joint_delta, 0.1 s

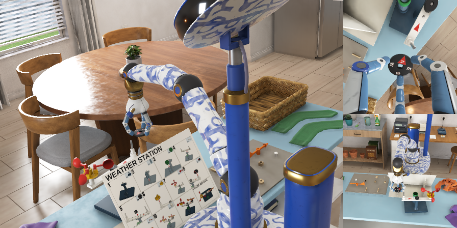R joints 19 46 19 55 -14 81 -6, 639 -110 246, 0 0 -100, 100 3 0, 53, tips 0 -33 146, 31 18 147, -30 18 146. Torso joints 584. Base. Camera -594 828 1048, 67 -60 -43, -70 -71 -10

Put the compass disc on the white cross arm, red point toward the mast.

R469501516498492501612485t500505499i493496498m506497498
